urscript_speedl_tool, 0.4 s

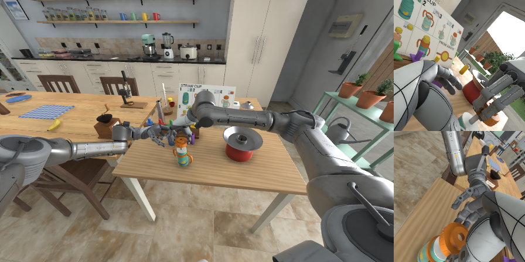R -77 430 466, 0 100 0, -97 0 24, 52, tips 13 15 134, 26 83 135, 7 84 135, -11 47 61. L -143 445 502, 85 26 -46, -48 0 -88, 74, tips 11 -6 134, 26 -96 135, 6 -96 135, -11 -43 71. Base. Head -17 38. Camera 1357, 0 62 78, 100 0 0

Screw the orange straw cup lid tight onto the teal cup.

speedl(in_tool([0.001, -0.001, 0.006, 0.00, 0.00, 0.00]), a=5) # right
rq_move(163) # right
set_thumb([0.000, -0.002, -0.002]) # right
set_index([0.000, 0.000, 0.000]) # right
set_middle([0.000, 0.000, 0.000]) # right
set_ring([0.000, 0.000, 0.000]) # right
speedl(in_tool([-0.141, -0.005, 0.042, 0.00, 0.00, 0.00]), a=5) # left
rq_move(72) # left
set_thumb([0.000, 0.000, 0.000]) # left
set_index([0.000, 0.000, 0.000]) # left
set_middle([0.000, 0.000, 0.000]) # left
set_ring([0.000, 0.000, 0.000]) # left
set_base([0.000, 0.000, 0.000])
set_head([0.00, 0.00])
